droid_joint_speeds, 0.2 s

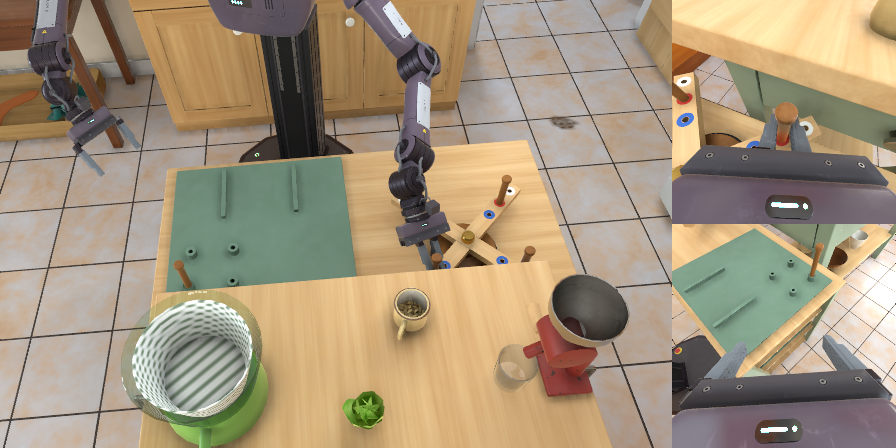R joints 81 76 -97 98 -40 25 -131, 528 -272 190, 31 64 -71, 92 -38 6, 110. L joints 18 47 -13 72 -11 -44 -116, 647 566 127, 64 47 -60, 58 -81 -1, 16. Torso joints 693. Camera 1347 530 1268, -55 -16 -82, -23 97 -3

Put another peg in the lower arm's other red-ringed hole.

[0.00, 0.00, 0.00, 0.00, 0.00, 0.00, 0.00, 0.00, 0.00, 0.00, 0.00, 0.00, 0.00, 0.00, 0.00, 0.60, 0.000]
